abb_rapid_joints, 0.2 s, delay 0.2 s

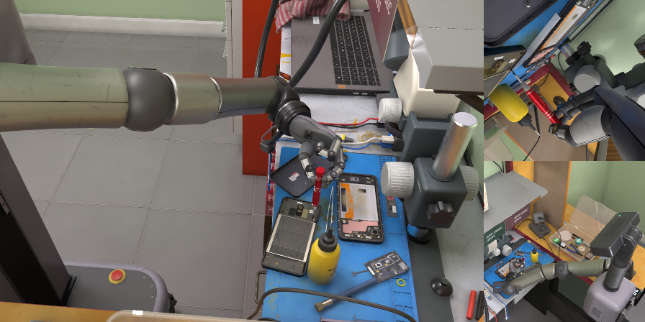R joints 73 -23 55 30 30 107 -151, 565 -16 117, -8 -100 -4, 100 -8 -4, 6, tips 13 30 104, 20 49 106, 6 48 106, -9 36 46. Torso joints 743. Camera 487 -531 654, -6 71 -70, 100 9 0
MoveAbsJ [73.2,-22.7,55.3,30.0,29.7,107.0,-150.8], vmax, fine, tool0;
g_MoveTo 5.6;
Set_thumb [12.8,30.2,104.2];
Set_index [20.3,48.9,106.1];
Set_middle [5.6,47.9,105.9];
Set_ring [-8.6,36.4,46.5];
Set_torso [742.6];

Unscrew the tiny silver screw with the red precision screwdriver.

MoveAbsJ [74.1,-22.1,55.6,31.5,30.0,107.6,-150.8], vmax, fine, tool0;
g_MoveTo 0.0;
Set_thumb [14.4,46.3,98.2];
Set_index [18.7,41.3,103.2];
Set_middle [4.8,38.6,101.5];
Set_ring [-8.6,36.4,46.4];
